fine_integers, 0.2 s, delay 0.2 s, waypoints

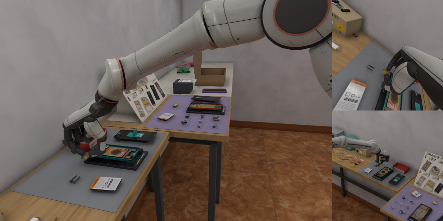R 789 149 47, 3 0 -100, 90 42 3, 5, tips 25 47 155, 26 84 157, 9 64 89, -14 61 79, -31 59 72. Camera 199 419 409, 63 -69 -35, -75 -66 -5
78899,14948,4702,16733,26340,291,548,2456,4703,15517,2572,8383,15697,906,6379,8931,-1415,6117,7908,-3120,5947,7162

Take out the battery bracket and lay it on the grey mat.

77585,19924,3207,16704,26316,185,0,2641,6364,14738,2855,6791,14838,909,6326,9011,-1432,6150,7854,-3060,5947,7173
